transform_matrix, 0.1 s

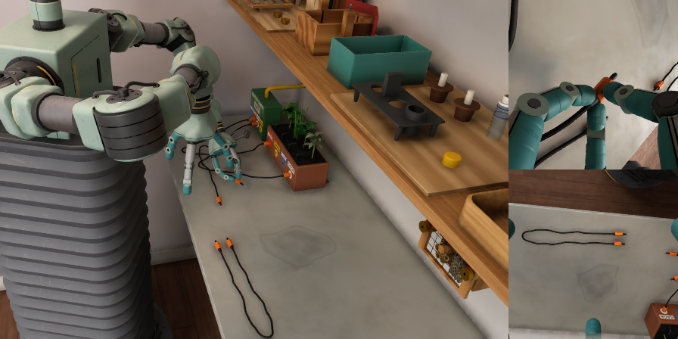R 385 -122 1151, 0 0 -100, 0 100 0, 142, tips 0 -82 147, 71 41 147, -71 41 147. L 429 267 866, 51 -54 -67, 46 -49 74, 9, tips 0 19 146, 9 -2 144, -10 -2 144. Base. Camera 582 -1016 1765, -6 83 -56, 99 12 7
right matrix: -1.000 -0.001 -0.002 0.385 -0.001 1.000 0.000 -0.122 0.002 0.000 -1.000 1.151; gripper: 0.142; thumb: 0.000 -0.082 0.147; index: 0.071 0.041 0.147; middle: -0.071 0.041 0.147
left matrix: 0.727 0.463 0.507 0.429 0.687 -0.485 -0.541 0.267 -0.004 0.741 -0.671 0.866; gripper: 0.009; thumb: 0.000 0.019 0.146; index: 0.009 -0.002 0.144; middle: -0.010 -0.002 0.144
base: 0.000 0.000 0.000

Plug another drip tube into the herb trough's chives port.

right matrix: -1.000 -0.001 -0.002 0.386 -0.001 1.000 0.001 -0.122 0.002 0.001 -1.000 1.150
left matrix: 0.589 0.567 0.576 0.432 0.808 -0.408 -0.424 0.290 -0.005 0.715 -0.699 0.879; gripper: 0.000; index: -0.003 -0.001 0.138; middle: 0.002 -0.001 0.138
